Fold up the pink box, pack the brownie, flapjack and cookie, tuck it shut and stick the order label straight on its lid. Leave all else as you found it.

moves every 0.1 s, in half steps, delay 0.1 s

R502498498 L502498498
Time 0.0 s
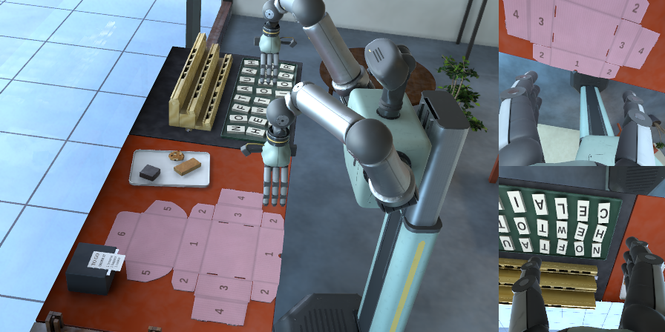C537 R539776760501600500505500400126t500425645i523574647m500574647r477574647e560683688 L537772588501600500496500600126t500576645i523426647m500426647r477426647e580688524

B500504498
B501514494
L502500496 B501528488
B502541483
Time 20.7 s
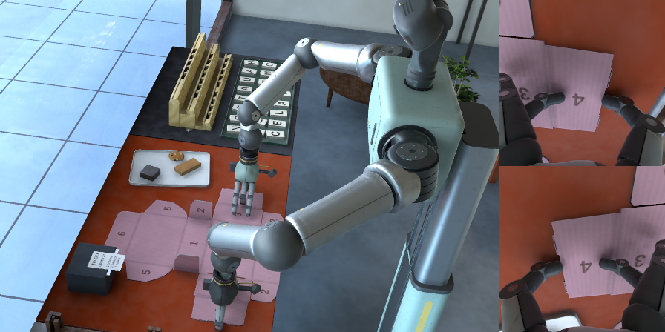C537 R522835645499599490488489401052t500462630i523603629m500532631r477603629e567724698 L508836526501599510489510401053t500538630i523399630m500468631r477399630e531715467

R501466488488500503500t500506500 L505466513512502499500t500493500m500501500e508482483
R502460484488500503500t500507499 L504458515512500497500t500491499m500501500e508478483
R501458476486500502500t500509498 L505458523514500498500t500490498e508482485
R497462471486500502500t500510497 L507462529514500498500t500489497e508488487
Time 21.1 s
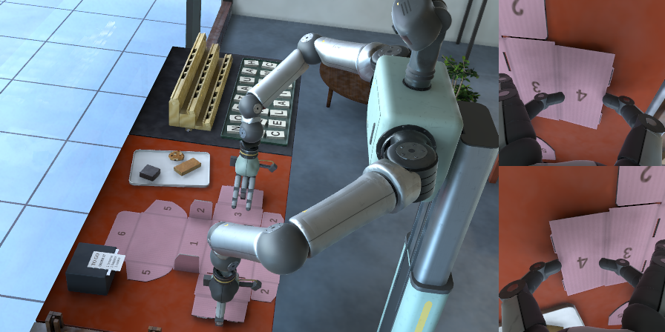C537 R522829644498599483488483402054t500460632i523603629m500532631r477603629e571720702 L508830527502599517489517402054t500540633i523399630m500468631r477399630e534711462

R496466465486498502500t500513496 L506464535516500498500t500487495e505490491
R495470459484498502500t500515495 L505468541516502498500t500484495
R495474455484500502500t500517496 L507474545516502498500t500482495
R495480455484500502500t500519497 L506478547516500500500t500480496
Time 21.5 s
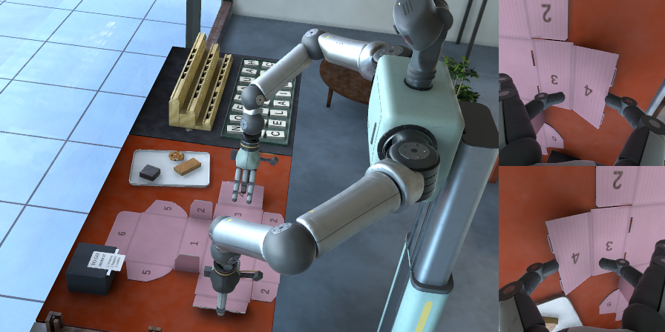C537 R521821640497597476488475404057t500457631i523603629m500532631r477603629e573718703 L508822531503597524489524404057t500543631i523399630m500468631r477399630e535708459

R496486465t500519498 L506484535t500479497
R500490484 L504490517t500483500
R500486498t500507503 L502486502506502497500t500492503
R510478501t500502504 L508478499504500498500t500498504
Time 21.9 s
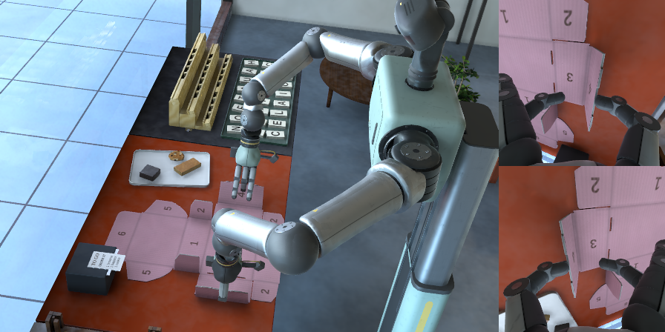C537 R521817636497596471488471405039t500475627i523603629m500532631r477603629e573717704 L509818536504596529489529405038t500524627i523399630m500468631r477399630e536707458

R548486488504500500500t500493502 L548486500496500502500t500507502
R586500472512500499500t500491500 L590500505488500503500t500510501
R601508462516500498500t500491500 L608510509486500502500t500509500e490504513
R593516461516500498500 L601516514484500502500t500506499e478512530
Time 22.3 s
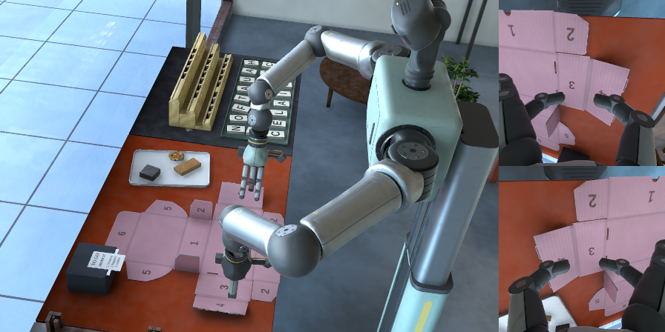C537 R533816632497597476488476404044t500470629i523603629m500532631r477603629e576718705 L521816536503597524489524404043t500529630i523399630m500468631r477399630e537707457

R562542457518498498500t500497500 L569542527482500502500e458530561
R528568455518498498500 L536568537482500502500
R506580465514500498500e443548443 L514580532486500502500
R501570478508500499500 L506570521492500501500
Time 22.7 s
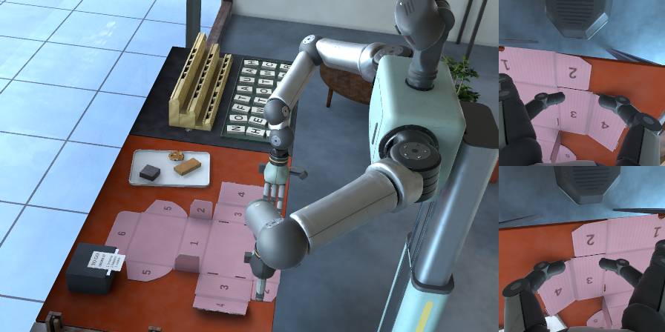C537 R544827624499599488489488401047t500467629i523603629m500532631r477603629e566727696 L534827542502599512489512401047t500533629i523399630m500468631r477399630e528716472

R503540490 L505540507
L508512501
L504498498500500502500
hold
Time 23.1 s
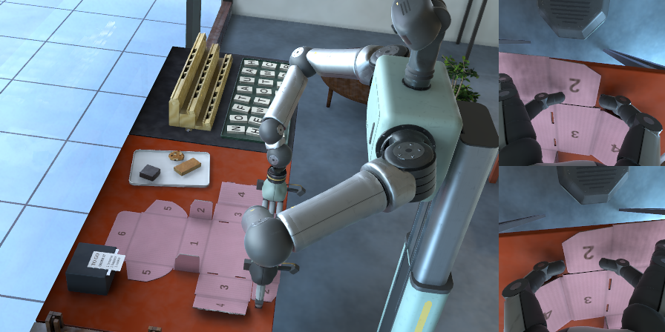C537 R544834622498600491489491401047t500467629i523603629m500532631r477603629e564730693 L535835544501600509489509401048t500534629i523399630m500468631r477399630e527720475

hold
hold
hold
R502510500 L504510500
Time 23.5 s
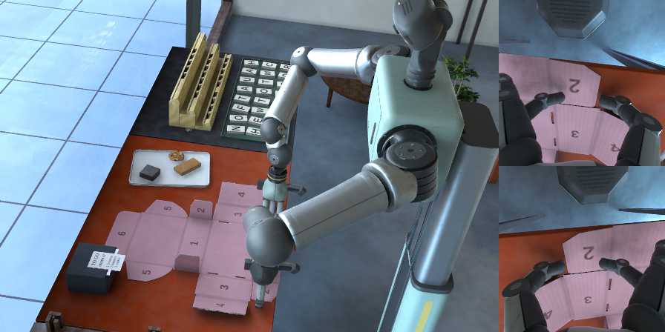C537 R544834622499600491489491401047t500467629i523603629m500532631r477603629e564730693 L534835544501600509489509401048t500534629i523399630m500468631r477399630e527720476

R502522500 L506522503
R501518494 L505518507
R500508486 L505510513m500499500
R498508480 L504508519t500500502
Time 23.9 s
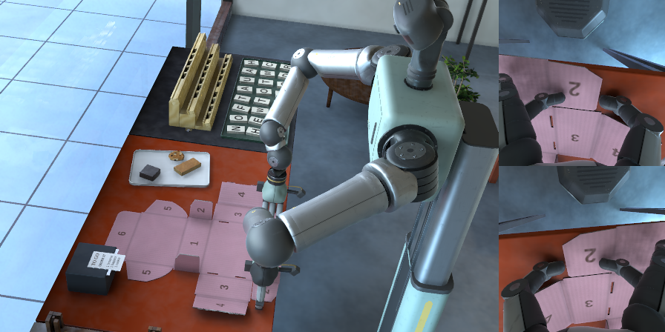C537 R544836622498600491489491401047t500466628i523603629m500532630r477603629e564731692 L535837545501600508489508401047t500534627i523399630m500470630r477399630e527721477

R498506480 L504508521
R498502484 L504504517t500498503m500497502
R499496488t500505502 L503498512t500495503m500497502
R499488490492500501500 L503488510508500499500t500493503
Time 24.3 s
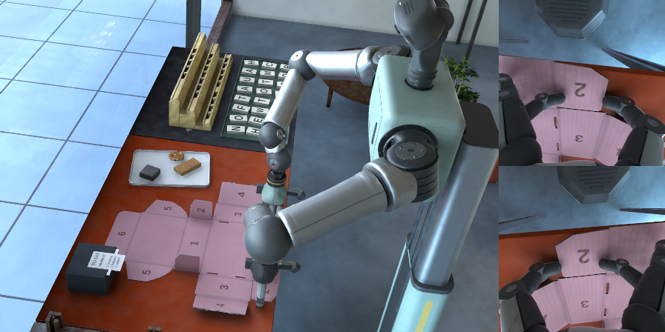C537 R544836620499600492489492401053t500461629i523603629m500532631r477603629e562732690 L535837547501600507489507401053t500539628i523399630m500468630r477399630e526722479

R499478490488500501500t500508501 L503478512512500497500t500492502m500499500
R502464486482500502500t500510500 L504466515520500498500t500490500m500501500
R502454482473500503500 L506456517529500497500t500489498e526474439
R501450474467500504500t500513497 L509452523533500496500t500487496
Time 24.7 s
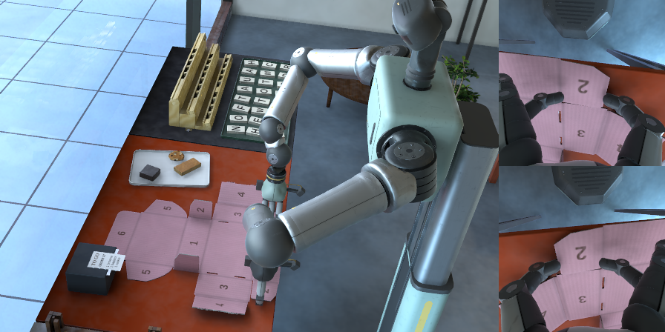C537 R543831619498599483488483402055t500459633i523603629m500532631r477603629e568728697 L535832548502599517489517402056t500541633i523399630m500467631r477399630e530718470

R500452466465498506500t500515496 L508452533535500496500t500485494
R497458457461498505500t500517495 L509456543539500495500t500483494
R496464449457500505500t500519497m500503504 L508462551543500495500t500480497m500497503
R495470439453500506500t500521498m500503503 L511468560547500494500t500478499
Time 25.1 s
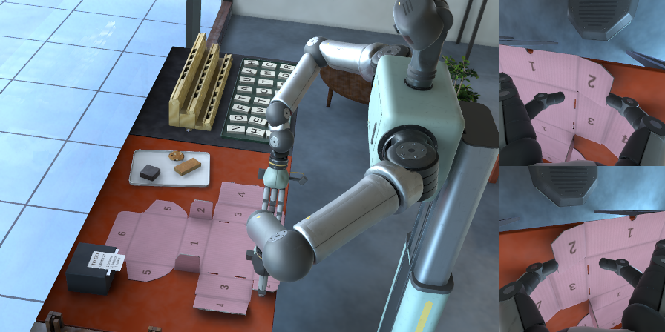C537 R543821615496592462489462408059t500456631i523603629m500532631r477603629e579724705 L536821551504593537490538408060t500546631i523399630m500468631r477399630e538715458

R494480433449498506500t500520501m500502503 L512478568551502494500t500477501m500498503
R496498447451500504500t500509508m500503504e531518508 L509500558551502492500t500487509m500497505
R497498461453500506500t500502507m500495496 L507502541549500494500t500494506m500505497
R500500470453500506500t500499501m500498497 L508500531547498496500t500500501m500503497
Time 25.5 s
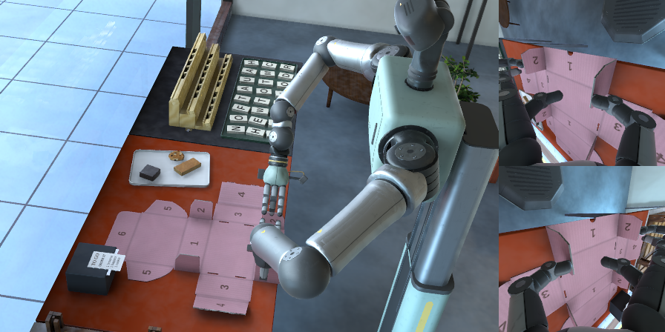C537 R541816603493575434491434425042t500477632i523603629m500536636r477603629e585727707 L537817563509575565492566425041t500523632i523399630m500464636r477399630e545721452

R503506478457500507500t500499498m500495496 L509506521545500495500t500500496m500506495
R504512484461500507500t500494498m500501500 L506512513541500497500t500506498m500500498
R501518492465500506500t500494499m500499499 L501518506535500496500t500506497m500501498e509534507
R500522496473500503500t500491501m500502502 L500522502527500497500t500510501m500497502
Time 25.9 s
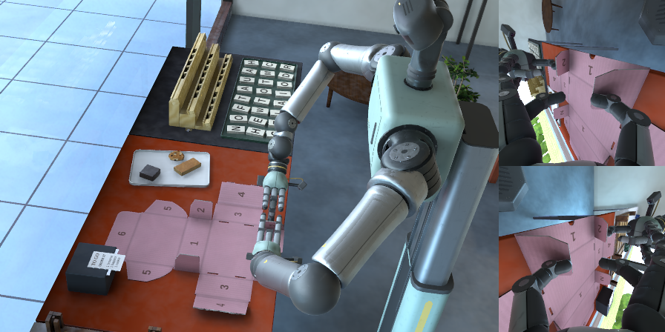C537 R541817599491551415495414449040t500474631i523603629m500532632r477603629e589733706 L538818568510552585494586449037t500524630i523399630m500469631r477399630e549729452

R500524498484502502500t500488507m500506507 L500524502516500498500t500513508m500494507
R502524498492502501500t500482512m500509511 L502524502508500499500t500519514m500491511
R504520498t500481513m500510512 L504520502t500520515m500491512
R502512498t500484509m500507508 L504512498t500519510m500492509
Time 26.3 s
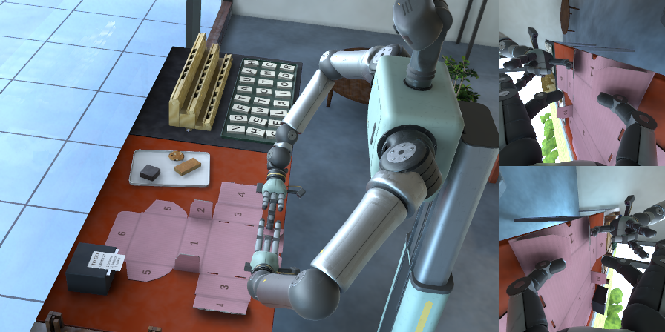C537 R541821598489542410495409459063t500461641i523603629m500542643r477603629e589737704 L537822568511542590495591458061t500538642i523399630m500459642r477399630e550733454

R502508504t500492500m500497497 L502506496t500515504
R505482527498500500500t500492497m500497499 L501478478494498499500
R510450554496500500500t500493498m500502502 L497444455488498501500t500511498
R519432561494500501500t500491499m500509504 L492420451484500502500t500504497
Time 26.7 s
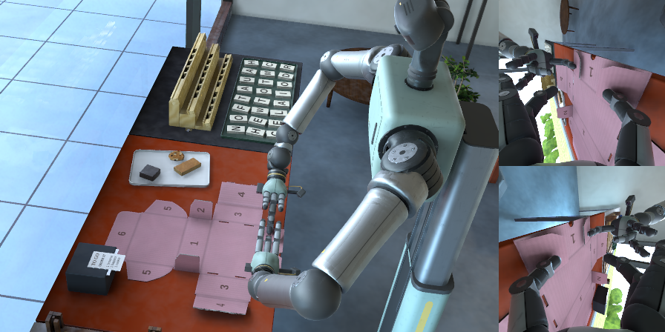C537 R541819602489542410495409458069t500454643i523603629m500541643r477603629e593733707 L537819565510545589495589455077t500549647i523399630m500454647r477399630e552727449

R536440553492500501500t500494501m500508502 L490422463478500501500t500498498
R561470532486500502500 L481446494468500502500t500496500e482444496
R579502512480498502500t500499502 L469470522459502503500t500497500
R577522493477498503500 L456488543453502504500
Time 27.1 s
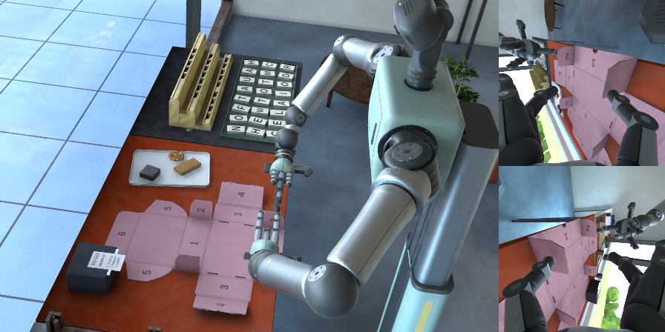C537 R551809612489534407496406466085t500447644i523603629m500550647r477603629e603726712 L534806560509562578493578438077t500549645i523399630m500454647r477399630e549715447

R565528480477500503500 L449494552447500508500
R534538456482500502500e483554476 L453500553445500507500
R507542440484500502500e466566466 L460506549445500507500t500502500m500498499e395462648
R495526457 L468522545447500508500e411470665
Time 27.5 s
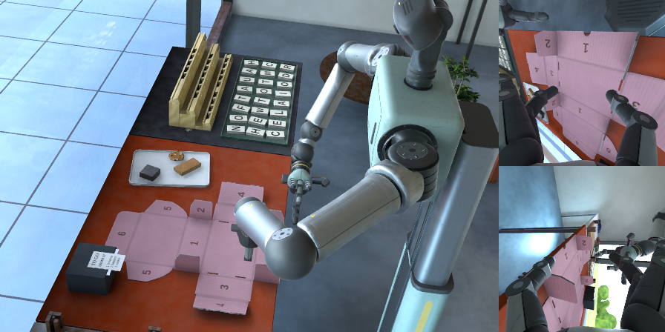C537 R561816605489519402498402481085t500448645i523603629m500550646r477603629e601737708 L523806570506587548490549413076t500548645i523399630m500454647r477399630e527709471

R500510482 L479538542447500508500m500498500e430482681
L492556535449498508500
L499570526453498506500
L504584517467500504500
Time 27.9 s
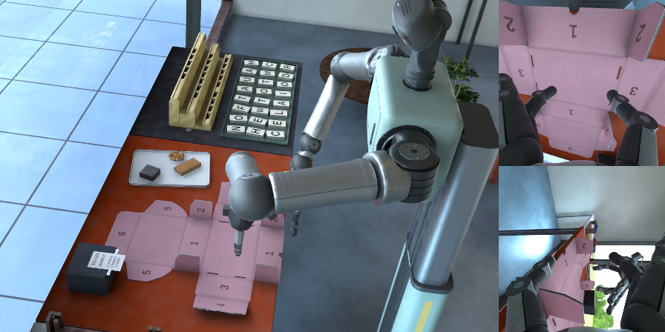C537 R561818602489517402498401483085t500448645i523603629m500550646r477603629e600739707 L519817578502599511489511401080t500549645i523399630m500452647r477399630e516709508

L503592506479502504500
L502574498
L500546496498500502500
L501526492
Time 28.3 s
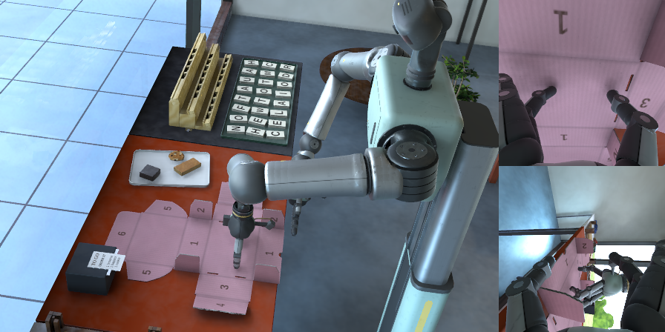C537 R561818602489517402498401483085t500448645i523603629m500550646r477603629e600739707 L519832580500600499488499401078t500549645i523399630m500454645r477399630e518718519

Lm500498502
Lm500498503
hold
Lm500497504
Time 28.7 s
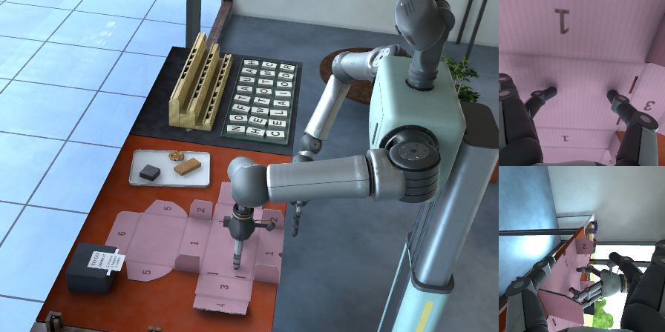C537 R561818602489517402498401483085t500448645i523603629m500550646r477603629e600739706 L519833580500600500488500401078t500550645i523399630m500454644r477399630e518718518

Lm500496504
hold
R498500496 Lm500495504
Lt500500501
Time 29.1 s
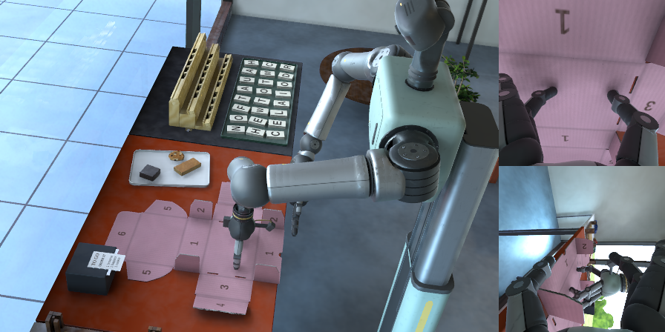C537 R561818601489517402498401483085t500448645i523603629m500550646r477603629e600739706 L519833580500600501488501401078t500550645i523399630m500454645r477399630e518718517

Lm500494504
hold
hold
R481498506 Lm500493502
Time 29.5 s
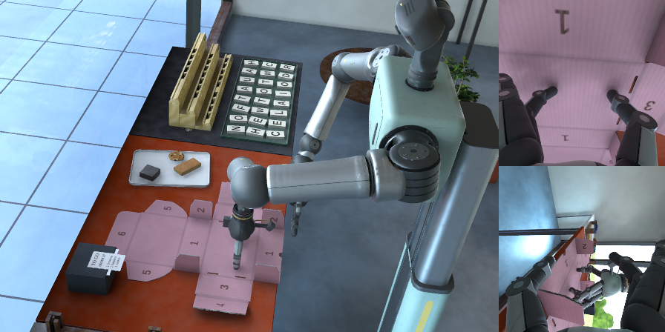C537 R561819601489517402498401483085t500448645i523603629m500550646r477603629e600739706 L519832580500600502488502401078t500550645i523399630m500454647r477399630e518718517

R464496514500498500500 Lm500493502
R462482512 L501526494m500492502
R465468504
R464460502
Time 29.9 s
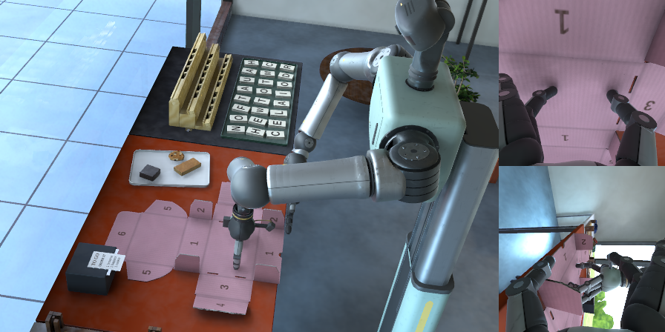C537 R555816603490517402498401483085t500448645i523603629m500550646r477603629e598737707 L519832580500600502488502401078t500549645i523399630m500454647r477399630e518718517

R455456503 Lm500491502
R447458506
R439464507t500500499 Lt500501499
R431474508
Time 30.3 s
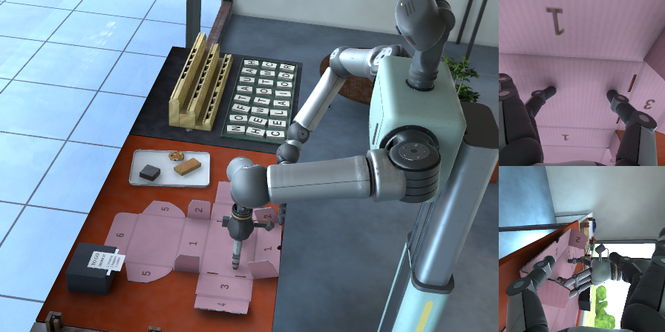C537 R547807604490517402497401483083t500449645i523603629m500550646r477603629e596734708 L518832580499600502489502401080t500549645i523399630m500451647r477399630e518718517

R427484507
R428498509t500493499
R430508510t500489499
R441518507t500486499e458516477 Lm500495502
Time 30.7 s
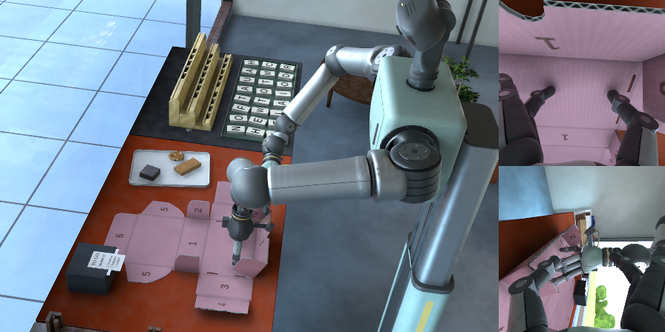C537 R533803605490518402497402483075t500458645i523603629m500550646r477603629e590734706 L518832580499600502489502401082t500550644i523399630m500450646r477399630e518718517

R453524506t500484499 Lt500500501
R477522503t500483499 Lm500496502
R490514503t500494497m500498500 Lt500497500i500499499m500503501r500499499
R473484503506500499500t500501493m500494500 Lt500492500i500501501m500511500r500501501
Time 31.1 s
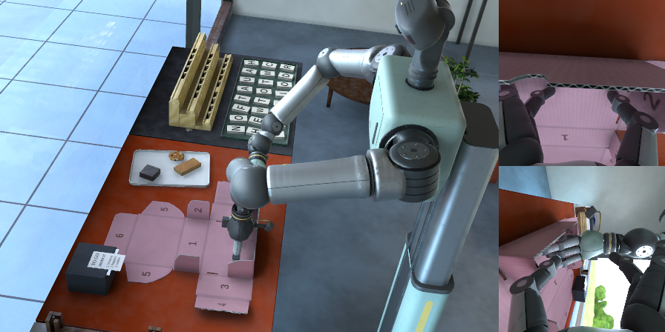C537 R525804606490518402498402482074t500458645i523603629m500550646r477603629e586735704 L518832580499600502489502401082t500550645i523399630m500450646r477399630e518718517

R447456504518500498500t500505488m500491496 Lt500487500i500505504m500519500r500505504
R422454499534500498500t500508486m500490492 Lt500488500i500507506m500518500r500507506
R407474499553500494500t500503494m500490488 Lt500492500i500507505m500512501r500507505
R398494498561500493500t500501498m500495493 Lt500496500i500506505m500508502r500506505
